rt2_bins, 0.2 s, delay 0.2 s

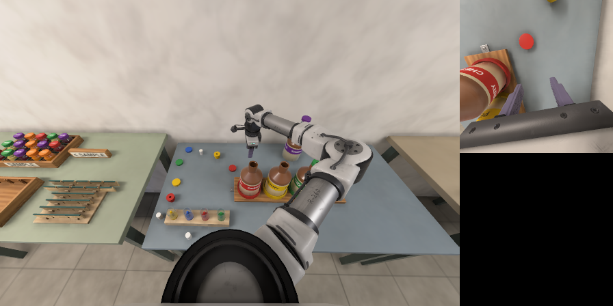R 791 -101 879, 0 0 -100, 100 5 0, 54. Base. Head 0 48. Camera 249 0 1463, 67 0 -74, 0 -100 0

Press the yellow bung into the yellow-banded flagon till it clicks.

0 141 160 115 128 128 128 129 128 128 128 128 128
